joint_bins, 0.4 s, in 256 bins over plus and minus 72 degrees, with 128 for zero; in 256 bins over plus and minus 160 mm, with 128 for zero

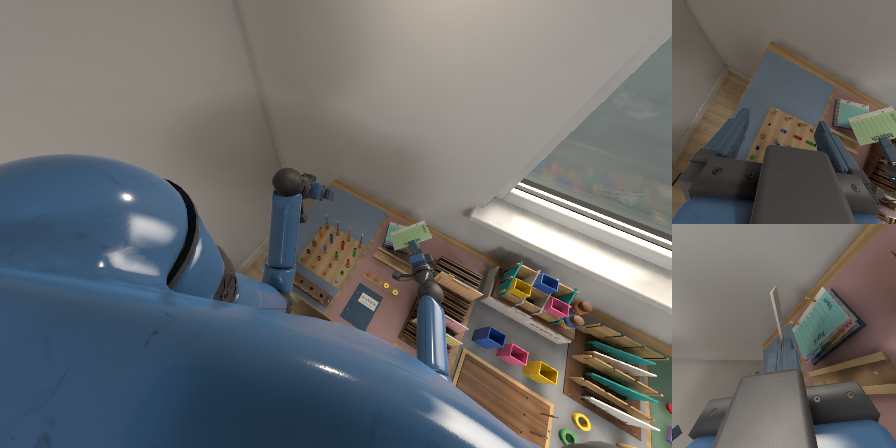R joints -11 -7 87 47 -16 9, 564 -77 911, 86 37 -36, -8 -58 -81, 2. L joints 15 2 129 9 -97 -3, 510 300 1084, 57 0 -82, 13 -99 9, 94. Torso joints 785. Base. Camera 91 29 1695, 47 22 -86, 43 -90 0

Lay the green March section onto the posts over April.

108 145 90 143 180 167 0 128 128 128 128 128 128 255 128 128 128 128
